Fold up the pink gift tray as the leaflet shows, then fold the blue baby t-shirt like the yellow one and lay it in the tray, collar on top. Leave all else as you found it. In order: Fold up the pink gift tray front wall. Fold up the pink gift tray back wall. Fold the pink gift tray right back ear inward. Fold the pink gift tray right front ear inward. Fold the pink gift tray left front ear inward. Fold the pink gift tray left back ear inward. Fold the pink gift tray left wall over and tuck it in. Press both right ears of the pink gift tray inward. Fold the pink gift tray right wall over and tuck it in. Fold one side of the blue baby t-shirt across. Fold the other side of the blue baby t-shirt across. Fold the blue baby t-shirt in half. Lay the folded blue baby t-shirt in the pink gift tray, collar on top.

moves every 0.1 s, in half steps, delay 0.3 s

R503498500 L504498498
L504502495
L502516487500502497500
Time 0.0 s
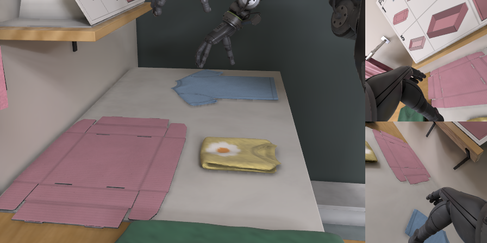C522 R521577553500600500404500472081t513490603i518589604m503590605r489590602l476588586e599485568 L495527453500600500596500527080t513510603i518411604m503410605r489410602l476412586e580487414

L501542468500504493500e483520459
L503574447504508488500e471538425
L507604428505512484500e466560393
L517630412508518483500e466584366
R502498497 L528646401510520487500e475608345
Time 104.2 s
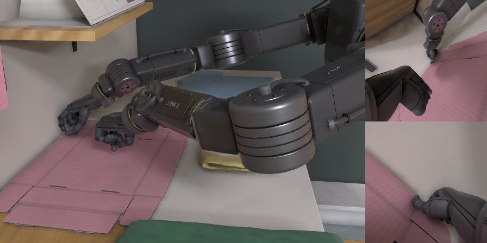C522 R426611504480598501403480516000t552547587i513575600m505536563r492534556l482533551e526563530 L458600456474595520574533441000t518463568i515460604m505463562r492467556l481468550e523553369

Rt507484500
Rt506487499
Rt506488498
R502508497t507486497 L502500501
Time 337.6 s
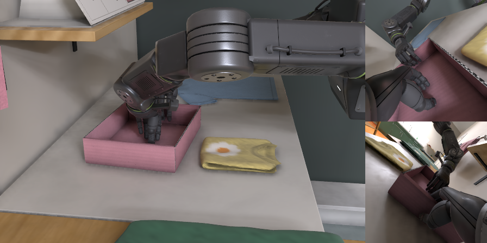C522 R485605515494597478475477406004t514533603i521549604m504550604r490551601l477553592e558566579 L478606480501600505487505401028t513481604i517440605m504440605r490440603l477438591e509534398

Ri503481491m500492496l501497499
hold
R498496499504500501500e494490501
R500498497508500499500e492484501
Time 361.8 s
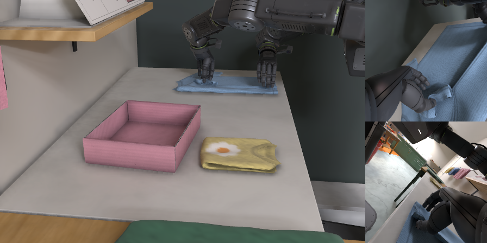C522 R569605587495596471484471406030t513518605i518560605m504560605r489559602l477561591e630563668 L518605608495599487461486409029t513482604i518439605m503440605r489440602l477438592e540537529

R505500526535500494500 L507498528510500497500
R505496524532500494500 L505496526512500497500
R504492521528500496500 L505494524512500497500
R504480518520500497500 L504484518514500495500e503522500
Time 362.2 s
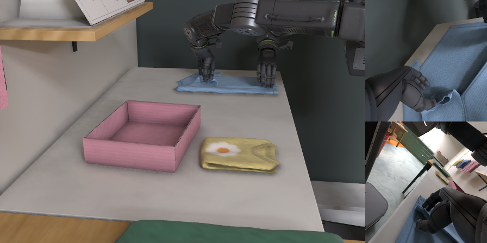C522 R570605592498599487484487402028t513519604i518560605m504560605r489560602l477562591e628560669 L518605612496599490460489409029t513481604i518440605m503440605r489440602l477438592e542541533

R503468515 L503472510515500494500
R502454507 L501460498515500494500
R502450501 L500450490512500494500e486498469
R501462498 L501460488508500496500
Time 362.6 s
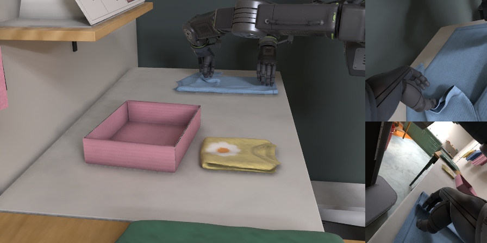C522 R571603596500600499484499401028t513519604i518560605m504560605r489560602l477562591e626557669 L519603617499600497460497408028t513481604i518440605m503440605r489440602l477438592e542544533

R501478498
hold
hold
hold
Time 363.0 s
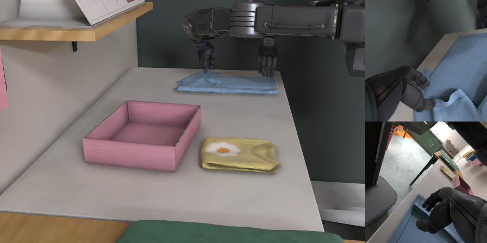C522 R571596596500600500484500401028t513519604i518560605m504560605r489560602l477562591e626555670 L519596616501600503460503408028t513481604i518440605m503440605r489440602l477438592e540543529

L501498496
hold
hold
L501498496
hold
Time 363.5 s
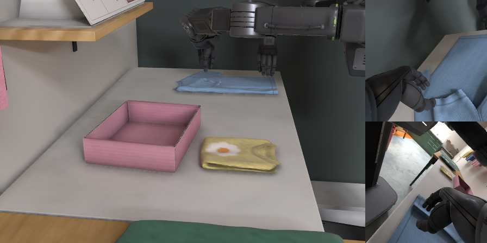C522 R571596597500600500484500401028t513519604i518560605m504560605r489560602l477562591e626555670 L519596616501600503460503408028t513481604i518440605m503440605r489440602l477438592e540543528

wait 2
R501494498 L502494497
R501482498e498482499 L502482497e502488501
R501464498e498462499 L502464497e502468501
R502446497e498444499 L502444497e500450503
R502434497e497438500 L502432497e500440503
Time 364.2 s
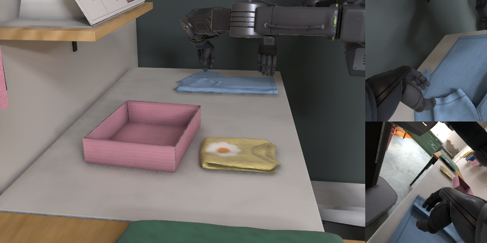C522 R571595597500600500484500401028t513519604i518560605m504560605r489560602l477562591e626554670 L519595615501600503460503408028t513481604i518440605m503440605r489440602l477438592e540542528

R502432497e497442500 L501432498e500442503
R501440498e497448500 L501440498e500448503
R500450497e498456499 L501450498e500456503
R500458497e498456499 L502458497e500458503
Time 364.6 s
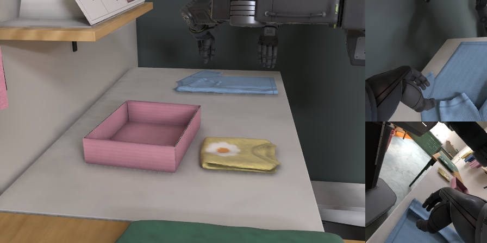C522 R571584597500600500484500401028t513519604i518560605m504560605r489560602l477562591e626544670 L519584615501600503460503408028t513481604i518440605m503440605r489440602l477438592e540533528

R501470496e498462499 L501468496e502466504
hold
hold
R501496498
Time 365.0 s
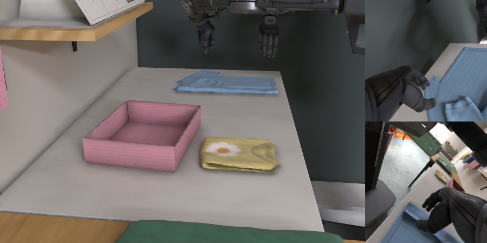C522 R571578596500600500484500401028t513519604i518560605m504560605r489560602l477562591e626537670 L519578615501600503460503408028t513481604i518440605m503440605r489440602l477438592e540526528

hold
hold
hold
L502498497
Le502484507
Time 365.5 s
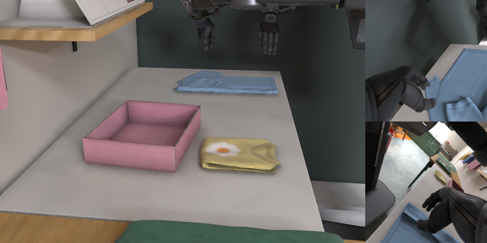C522 R571577596500600500484500401028t513519604i518560605m504560605r489560602l477562591e626536670 L519577615501600503460503408028t513481604i518440605m503440605r489440602l477438592e540524528

Re498502499 L504498498e506466512
Le511452516
Le514450521
Le518452526
Le521456529
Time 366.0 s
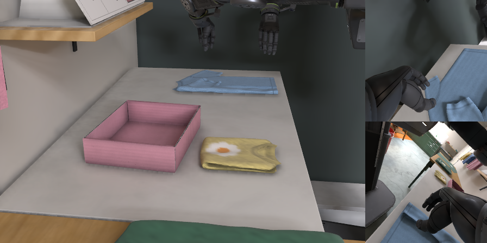C522 R571577596500600500484500401028t513519604i518560605m504560605r489560602l477562591e626536670 L519578616502600503460503408028t513481604i518440605m503440605r489440602l477438592e540520529

Le523462530
R502498501 L501498496503500500500e521468529
R503498512500502500500 L505500496508502499500
R506500525 L512500497515504497500
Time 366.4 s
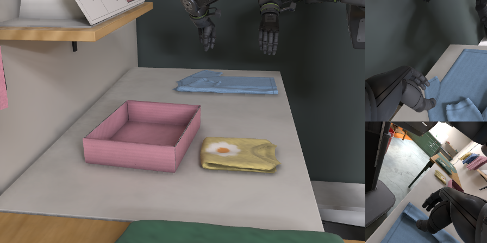C522 R571577596500600500484500401028t513519604i518560605m504560605r489560602l477562591e626536670 L519578615501600503460503408028t513481604i518440605m503440605r489440602l477438592e543512533

R506500535500504500500 L518498496519504495500e480512467
R505498539500506500500 L522498494522506494500e474520455
R504498544 L526498495523506493500
R505498546502506501500 L529498495526506492500
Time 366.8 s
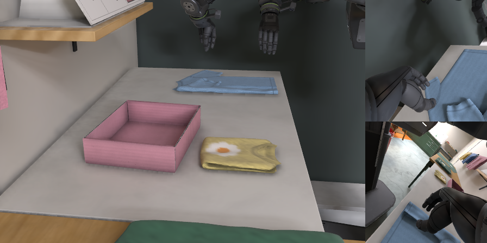C522 R571577599500600500483500401028t513519604i518560605m504560605r489560602l477562591e630535671 L520578616503600508459508409028t513481604i518440605m503440605r489440602l477438592e543509532

R504498548502506501500 L532496494527504491500
R504498548502506501500 L535492494530502490500
R502500550500506500500 L536490492530502490500
R501500551501506498500 L537488491533500490500
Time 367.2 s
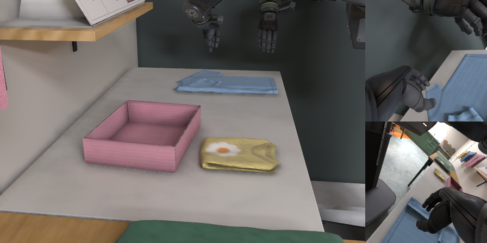C522 R572577607500600500480500402028t513519604i518560605m504560605r489560602l477562591e636533672 L524578616507597521456522413028t513481604i518440605m503440605r489440602l477438592e539512525

R500498550501506498500 L540486490533496490500
R498498549500506500500 L541482489531494489500
R497498550500508500500 L541480486531490489500
R493500552502508501500 L541478486531486489500
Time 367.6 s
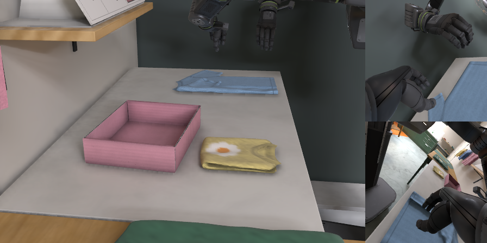C522 R572577616500600500476500403028t513519604i518560605m504560605r489560602l477562591e641531672 L530576615512592538458539418028t513481604i518440605m503440605r489440602l477438592e535518515

R486502555502508501500 L538478486530480487500
R479506554500508500500 L531480486526476489500
R472508557500508500500 L521484486518470489500
R465510556500508500500 L511490488512466491500
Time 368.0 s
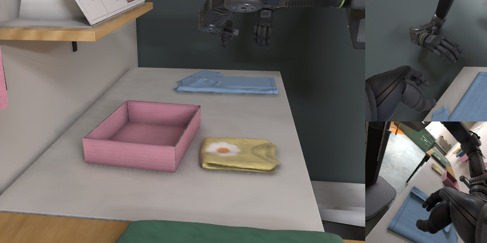C522 R571577626499600500472499404028t513519604i518560605m504560605r489560602l477562591e645530672 L538572614514582556467557425028t513481604i518440605m503440605r489440602l477438592e533526504

R459512554500508500500 L499498492505464494500
R455514549 L491506496497464498500
R453516542499508502500 L487516498488464499500
R451516535500508503500e462510497 L490524497481466498500
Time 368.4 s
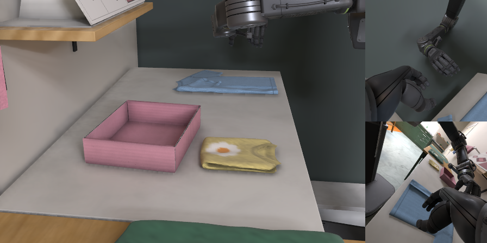C522 R565579635500600499467499406028t513519604i518560605m504560605r489560602l477562591e643531672 L540570613507576564484565425028t513481604i518440605m503440605r489440602l477438592e533534496

R449516527500508503500 L501530496476472499500
R448514518 L512534494471476498500
R446516514500504500500 L526536492467484497500
R442516514499504502500 L536538492462490497500
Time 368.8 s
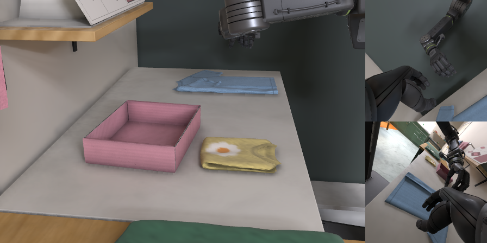C522 R557582642499600498463498407028t513519604i518560605m504560605r489560602l477562591e636533672 L538574613496582558500558418028t513481604i518440605m503440605r489440602l477438592e533532497

R440518512499506502500 L549536492461496498500
R439518511 L557534491461502498500
R442520511500504503500 L566530490461506498500
R443520509500504503500 L570528490461510498500
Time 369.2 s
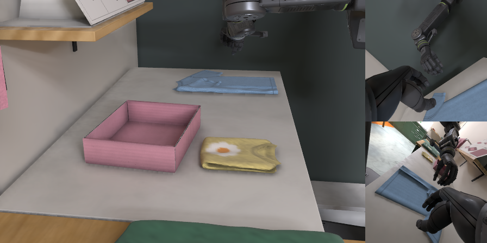C522 R547585645499600497461497408028t513519604i518560605m504560605r489560602l477562591e628537670 L543581612494591540508541409028t513481604i518440605m503440605r489440602l477438592e533522505

R448522508500506503500 L574522491464514498500
R452522506 L576518490467516497500
R458524506499504502500 L576514490470518497500e549430580
R463524502499504502500 L573512493472518497500e550442573
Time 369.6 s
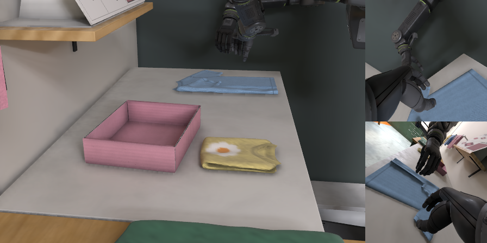C522 R538588647498600496459496409028t513519604i518560605m504560605r489560602l477562591e618540667 L552586610496597522504523403028t513481604i518440605m503440605r489440602l477438592e537508517

R469528501 L565512504477516497500e548460569
R473530499e466508482 L555514520483514499500e544480568
R478534496502502501500 L545520534488510499500e539498565
R479534494 L534524544493508500500e532516560
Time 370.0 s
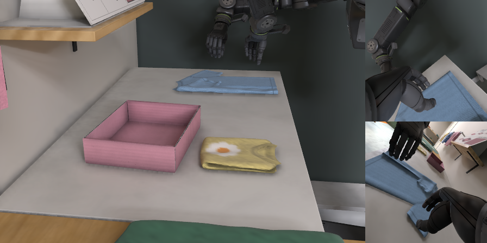C522 R531593648498600495457494410028t513519604i518560605m504560605r489560602l477562591e612542663 L565589609499600506495506400028t513481604i518440605m503440605r489440602l477438592e544499529

R483536492502502501500 L528528546496506499500e524530551
R485532493 L523532545497504500500e517542543
R491522496 L520536540497502500500e511552536
R496510495500502500500 L516538535497502500500e504564528
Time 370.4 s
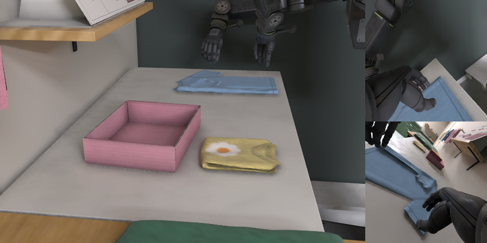C522 R527598648498600495456494410028t513519604i518560605m504560605r489560602l477562591e607544661 L572592614500600498489498401028t513481604i518440605m503440605r489440602l477438592e550500539

L513538530e498568519
L510536523499500502500e498564513
L506524515499500502500e498548509
Le501524506
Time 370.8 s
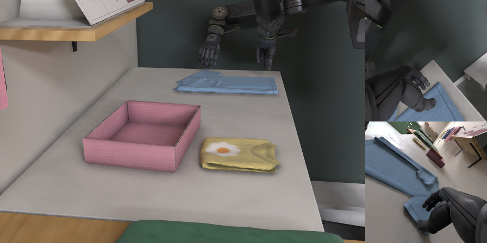C522 R525602647498600495456494411028t513519604i518560605m504560605r489560602l477562591e606545659 L575598621500600496487496401028t513481604i518440605m503440605r489440602l477438592e551509545

hold
hold
hold
R501504498 L502504497e497512498
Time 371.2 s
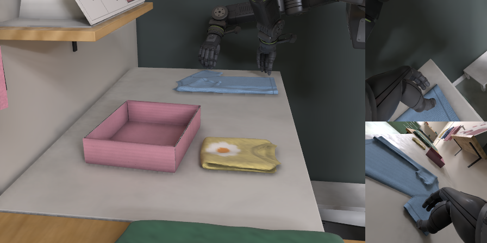C522 R525602647498600495455494411028t513519604i518560605m504560605r489560602l477562591e606545659 L575602624499600495487495401028t513481604i518440605m503440605r489440602l477438592e551514546

R501510498 L502512497e494524495
R501516498 L501518498e492534494
R503520500 L501522498e494536495
R503520500 L501522498e494538495
R503518500 L501520498e495532496
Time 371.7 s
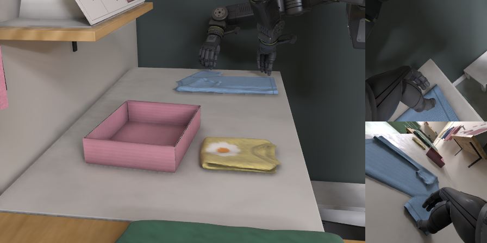C522 R525603647498600495455494411028t513519604i518560605m504560605r489560602l477562591e605546659 L576604624499600495487495401028t513481604i518440605m503440605r489440602l477438592e550517545

Le498526499
hold
R502502497
hold
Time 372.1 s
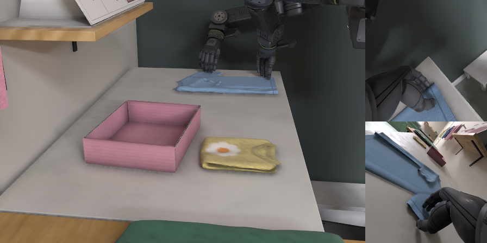C522 R525607648498600495455494411028t513519604i518560605m504560605r489560602l477562591e605547658 L575607624499600495487495401028t513481604i518441605m503440605r489440602l477438592e550522544

hold
R501502496t500504500i500495500m500496500r500495500l500495500 L502504494t500495500i500504500m500505500r500505500l500505500
R499502492 L502504491e495514494
R497502490i500495500m500496500r500495500l500495500 L500504487i500505500m500505500r500505500l500505500e491516488
R495502486t500505500i500494500m500496500r500495500l500495500 L499504484t500496500i500505500m500505500r500505500l500505500e488522483
